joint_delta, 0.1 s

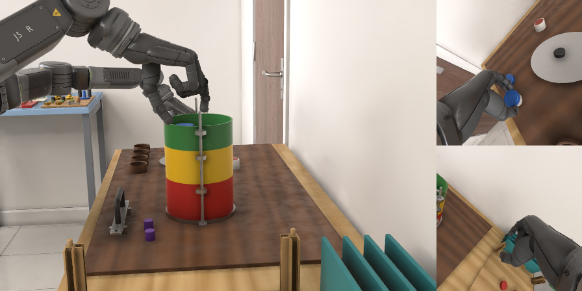R joints 132 69 -91 109 84 -70 33, 522 -302 301, 25 4 -97, 95 17 26, 28, tips 15 17 124, 15 77 126, 7 44 74, -10 40 66, -22 39 59. L joints 102 74 -99 55 119 -55 -43, 544 608 44, 1 0 -100, -96 26 -1, 41, tips 15 -18 124, 24 -74 125, 6 -75 125, -10 -43 56, -22 -42 51. Torso joints 190. Base. Camera 494 -1175 456, 9 97 -24, 100 -9 -2

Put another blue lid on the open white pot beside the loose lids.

R500500500500500500500501t500500500m500500500r500500500l500500500 L500500500500500500500508t500505500i500494500m500495500r500500503l500501503 B500500500
